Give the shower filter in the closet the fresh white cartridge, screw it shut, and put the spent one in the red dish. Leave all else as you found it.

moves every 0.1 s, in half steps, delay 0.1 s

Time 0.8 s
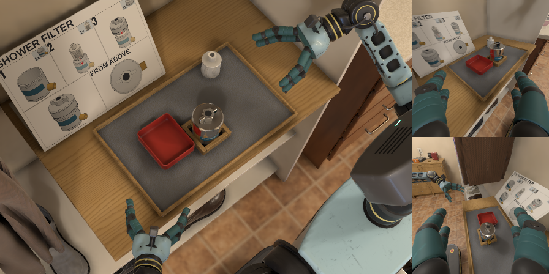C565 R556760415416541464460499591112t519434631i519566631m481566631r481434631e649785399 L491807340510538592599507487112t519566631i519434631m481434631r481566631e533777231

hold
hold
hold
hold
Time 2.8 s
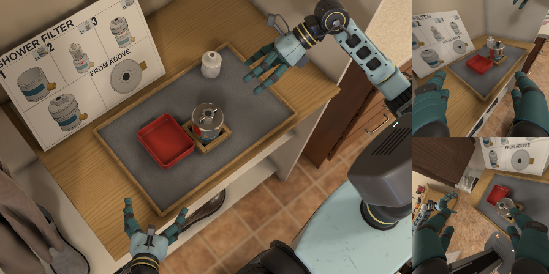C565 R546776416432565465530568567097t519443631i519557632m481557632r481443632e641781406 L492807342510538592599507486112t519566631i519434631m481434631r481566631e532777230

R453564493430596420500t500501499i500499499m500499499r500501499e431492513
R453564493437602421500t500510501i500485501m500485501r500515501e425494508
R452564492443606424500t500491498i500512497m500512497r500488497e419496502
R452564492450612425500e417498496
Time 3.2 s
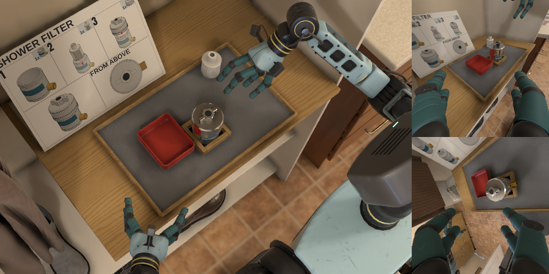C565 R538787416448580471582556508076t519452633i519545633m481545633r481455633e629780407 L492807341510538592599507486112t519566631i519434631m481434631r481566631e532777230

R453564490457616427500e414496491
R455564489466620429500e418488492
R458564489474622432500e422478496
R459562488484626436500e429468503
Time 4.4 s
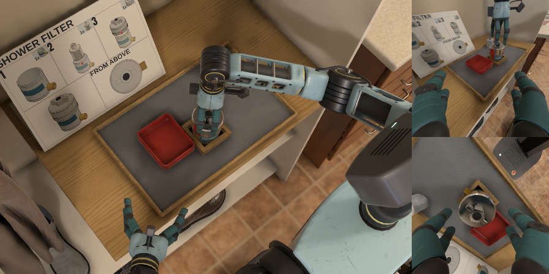C565 R523813413500600500489500401094t519444631i519555631m481555631r481445631e599770405 L492807341510538592599507486112t519566631i519434631m481434631r481566631e532777230

hold
R504500499500500500500
hold
R503506500500498500500
R501518504500496500500
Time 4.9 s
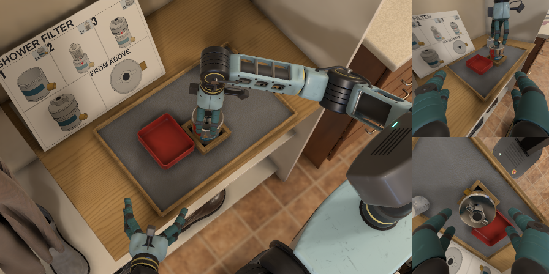C565 R523814413500600500489500401094t519444631i519555631m481555631r481445631e599770405 L492807341510538592599507486112t519566631i519434631m481434631r481566631e532777230

R503538508500492500500t500504501i500494501m500494501r500506501
R504560510500488500500t500515501i500477501m500477501r500523501
R504566507500486500500t500506501i500491501m500491501r500509501
R504556504501486501500t500517500i500474499m500474499r500526499
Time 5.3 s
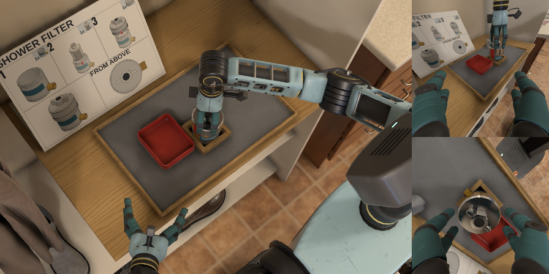C565 R523820414501600500493500400076t519452632i519545632m481545632r481455632e599771404 L492807341510538592599507486112t519566631i519434631m481434631r481566631e532777230

R504540501t500498499i500501499m500502499r500499499
Rt500504499i500490499m500491499r500510499
Rt500505500i500489499m500490499r500511499
Rt500507500i500488499m500488499r500514499
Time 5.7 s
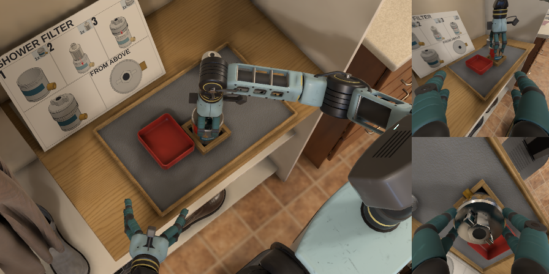C565 R523826414500600500499500400074t519454631i519544631m481543631r481455631e599772403 L492807341510538592599507486112t519566631i519434631m481434631r481566631e532777230

R503508503500500500500t500507501i500486500m500486500r500514500
Rt500508501i500484500m500485500r500515500
Rt500508500i500483499m500483499r500517499
Rt500509500i500481499m500482499r500519499
R503508503500496500500t500510500i500480499m500480499r500520499
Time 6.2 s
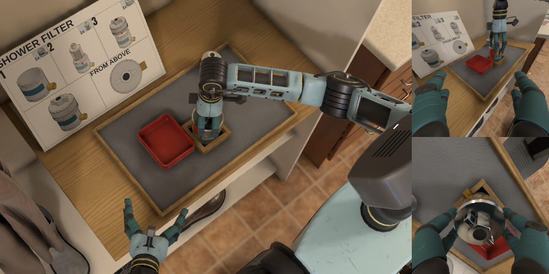C565 R523826414500600500499500400073t519455631i519544631m481543631r481456631e599772403 L492807341510538592599507486112t519566631i519434631m481434631r481566631e532777230

R504508501500470500500t500511500i500478499m500479498r500521499
R503508500500436500500t499512500i500477498m500477498r500523498
R503506500500398500500t499513500i500475498m500476498r500524498
R506506500500370500500t499514499i500474497m500475497r500526497
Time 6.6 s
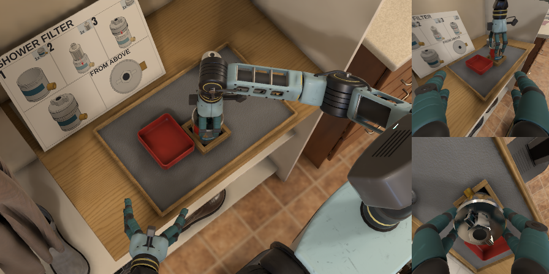C565 R523826414500600500512500401073t520455631i519544631m481542631r481456631e599771404 L492807341510538592599507486112t519566631i519434631m481434631r481566631e532777230

R506506500500352500500t499515499i500472497m500474496r500527497
R506506500500344500500t499516499i500471496m500473496r500528496
R506506500500342500500t499517499i500470496m500471495r500530496e503486511
R506506500500342500500t499518499i500468495m500470495r500531495
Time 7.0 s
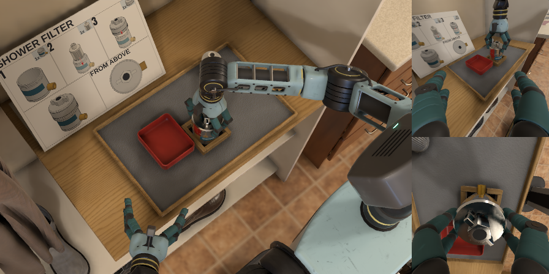C565 R524826414500600500578500438072t519455631i519544631m481542631r481456631e600768407 L492807341510538592599507486112t519566631i519434631m481434631r481566631e532777230

R506506500501344501500t499519499i500467495m500468495r500532495
R504506501501344501500t499520499i500466494m500467494r500534494
R504506501500344500500t499521498i500464493m500466493r500535493
R504506501500344500500t499522498i500463493m500464493r500536493
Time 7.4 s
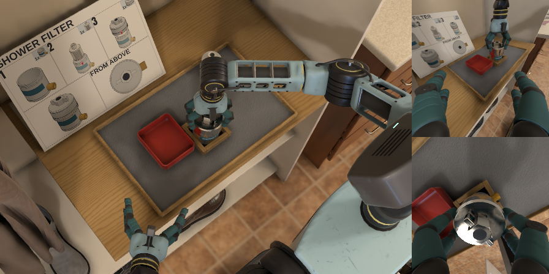C565 R524825414500600500595500532072t519455631i519544631m481542631r481457631e600764409 L492807341510538592599507486112t519566631i519434631m481434631r481566631e532777230

R504506501500344500500i500462492m500463492r500538492
R504506501500344500500t499523498i500460492m500462491r500539492
R504506501500344500500t499524497i500459491m500460490r500540491
R504508501499342501500t499525497i500458490m500459490r500541491e500492506
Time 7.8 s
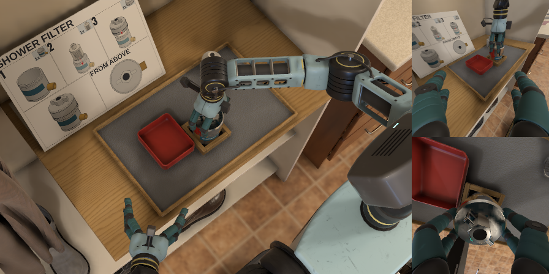C565 R524825415500600501535499594071t519456631i519543631m481542631r481457631e600760411 L492807341510538592599507486112t519566631i519434631m481434631r481566631e532777230

R504508501499342501500t499526497i500457489m500458489r500543490
R503508500500346500500t499527496i500456488m500457488r500544489
R503508500500358500500t499528496i500454487m500455487r500545488
R503508500500376500500t499529496i500453487m500454486r500546487
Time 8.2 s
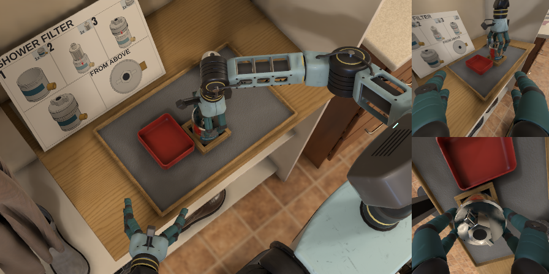C565 R524825415500600501450499586071t519456631i519543631m481542631r481457631e600758412 L492807341510538592599507486112t519566631i519434631m481434631r481566631e532777230

R503508500500402500500i500452486m500453486r500547487
R503508500500428500500t499523497i500462492m500463491r500537492
R504508499500456500500t500508500i500487499m500487499r500513499
Rt500499500i500501500m500501500r500499500
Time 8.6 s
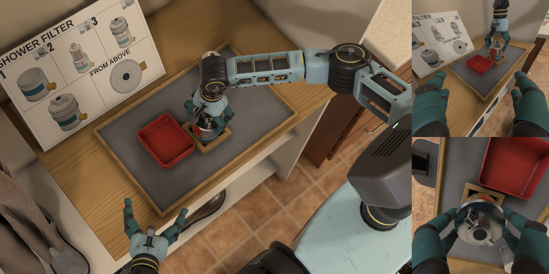C565 R524825415500600501414499551071t519456631i519543631m481542631r481457631e599757413 L492807341510538592599507486112t519566631i519434631m481434631r481566631e532777230

Rt500497500i500503500m500503500r500497500
Rt500495500i500504500m500505500r500495500
Rt499493500i500506500m500507500r500493500
Rt499496500
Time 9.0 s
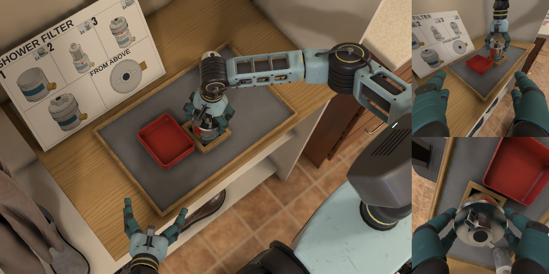C565 R524826415500600500410500543079t519452631i519548631m481546631r481453631e599757413 L492807341510538592599507486112t519566631i519434631m481434631r481566631e532777230

Ri500503500m500504500r500497500
R503498500500504500500t500501500m500501500
R503498500500532500500
R503498500500566500500i500499500
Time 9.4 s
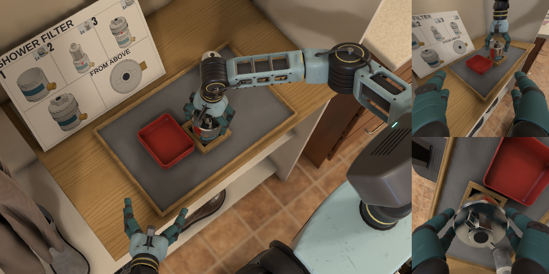C565 R524826415500600501410500544086t519449631i519551631m481551631r481449631e599757413 L492807341510538592599507486112t519566631i519434631m481434631r481566631e532777230

R503500500500600500500
R501500499500624500500
R501500499499636501500
R501498499499642501500e503520491
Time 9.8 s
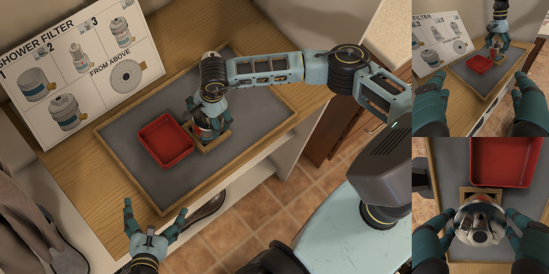C565 R524826415500600500448500586085t519449631i519551631m481551631r481449631e599759412 L492807341510538592599507486112t519566631i519434631m481434631r481566631e532777230

R503498500500644500500
R504498499500644500500
R504500499500644500500
R504500499500644500500
